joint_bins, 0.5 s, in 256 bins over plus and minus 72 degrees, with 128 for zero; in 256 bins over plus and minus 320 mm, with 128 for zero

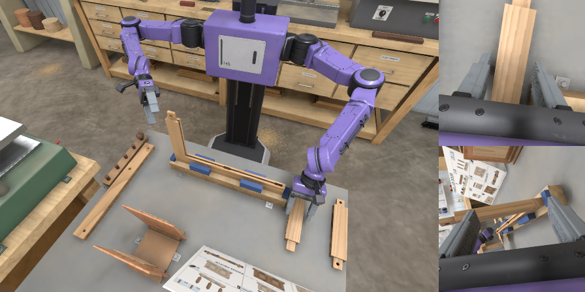R joints 96 90 82 131 75 30 75, 520 -226 203, 70 54 -45, -20 -46 -86, 94. L joints 93 55 75 81 65 64 9, 657 347 46, 42 -2 -91, -6 -100 0, 57. Torso joints 689. Base. Camera 1009 187 752, -60 -20 -78, -30 95 -1

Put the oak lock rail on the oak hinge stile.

128 128 128 128 128 128 128 255 124 124 129 122 129 125 127 153 128 128 128 128
